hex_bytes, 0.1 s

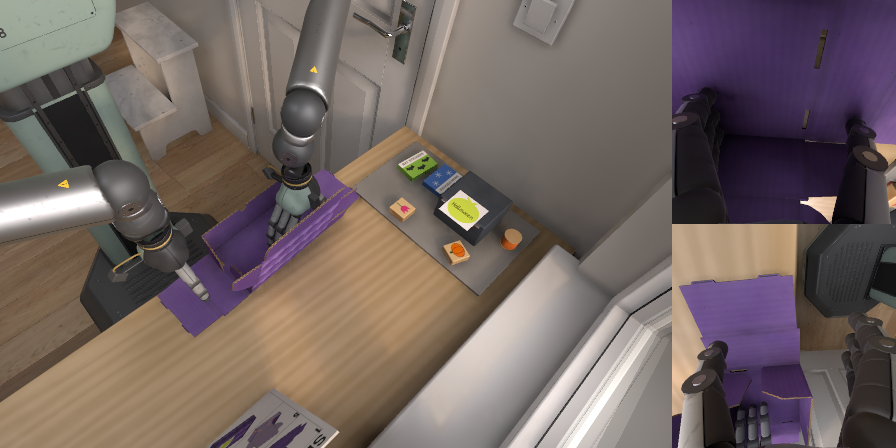R -266 774 403, 1 100 10, -73 -6 68, 124, tips 0 -70 147, 23 71 147, 0 71 147, -23 71 148. L -34 810 539, 6 99 -8, 69 2 72, 126, tips 0 76 145, 23 -74 146, 0 -74 146, -23 -74 146. Base. Camera 1608, 4 83 56, 100 -5 0

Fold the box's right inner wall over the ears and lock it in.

86872081E7E881E813000800800800800800800800800800800800800800800800800800800119800800800800800800800800800800800800800800800
